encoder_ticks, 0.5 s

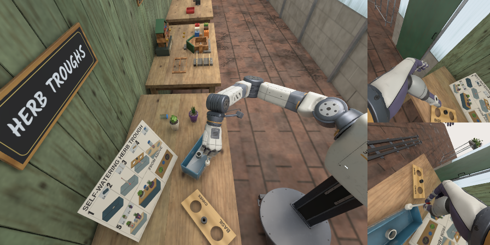R joints 48 73 -31 107 98 -71 -47, 522 -342 197, 30 -8 -95, 36 93 3, 0, tips 15 38 124, 17 55 126, 7 44 67, -10 41 60, -22 41 54. L joints 40 31 -12 132 34 -89 103, 558 158 314, 51 -77 -39, -80 -59 11, 96, tips 15 12 123, 21 -106 124, 4 -106 125, -13 -107 122, -28 -104 102. Torso joints 691. Camera 724 -15 859, -20 -62 -76, -91 40 -8
2599,2878,1693,3265,3168,1242,1510,0,15,38,124,17,55,126,7,44,67,-10,41,60,-22,41,54,2502,2398,1915,3546,2436,1039,3226,96,15,12,123,21,-106,124,4,-106,125,-13,-107,122,-28,-104,102,691

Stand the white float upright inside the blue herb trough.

2523,2977,1732,3156,3271,1268,1364,0,16,44,122,17,48,124,6,44,67,-10,41,60,-21,40,55,2502,2398,1915,3546,2436,1039,3225,96,15,12,123,21,-106,124,4,-106,125,-13,-107,122,-28,-104,102,691
